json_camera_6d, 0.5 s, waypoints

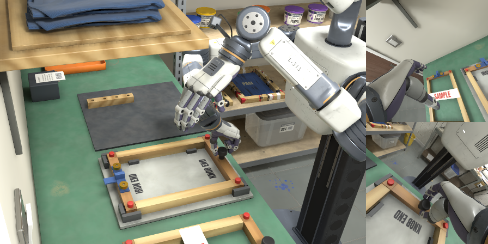R 129 92 1396, -4 83 55, 89 -22 40, 34, tips 15 22 124, 24 71 126, 6 71 125, -10 40 66, -21 39 59. L 39 -17 950, -5 83 56, 83 -28 49, 96, tips 15 12 123, 21 -106 124, 4 -106 125, -13 -107 122, -28 -104 102. Base. Camera 924, 5 -83 -56
{"right": {"position": [0.129, 0.092, 1.396], "rotation": [-0.452, -0.506, 0.734, 0.891, -0.222, 0.396], "gripper": 0.034, "thumb": [0.015, 0.022, 0.124], "index": [0.024, 0.071, 0.126], "middle": [0.006, 0.071, 0.125], "ring": [-0.010, 0.040, 0.066], "little": [-0.021, 0.039, 0.059]}, "left": {"position": [0.039, -0.017, 0.950], "rotation": [-0.557, -0.486, 0.674, 0.829, -0.277, 0.486], "gripper": 0.096, "thumb": [0.015, 0.012, 0.123], "index": [0.021, -0.106, 0.124], "middle": [0.004, -0.106, 0.125], "ring": [-0.013, -0.107, 0.122], "little": [-0.028, -0.104, 0.102]}, "base": [0.000, 0.000, 0.000]}

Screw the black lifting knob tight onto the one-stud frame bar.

{"right": {"position": [0.129, 0.093, 1.396], "rotation": [-0.577, -0.474, 0.665, 0.816, -0.288, 0.502], "gripper": 0.013, "thumb": [0.016, 0.030, 0.124], "index": [0.023, 0.062, 0.125], "middle": [0.006, 0.065, 0.125], "ring": [-0.010, 0.040, 0.066], "little": [-0.021, 0.039, 0.059]}, "left": {"position": [0.039, -0.016, 0.950], "rotation": [-0.557, -0.486, 0.673, 0.829, -0.277, 0.486], "gripper": 0.096, "thumb": [0.015, 0.012, 0.123], "index": [0.021, -0.106, 0.124], "middle": [0.004, -0.106, 0.125], "ring": [-0.013, -0.107, 0.122], "little": [-0.028, -0.104, 0.102]}, "base": [0.000, 0.000, 0.000]}
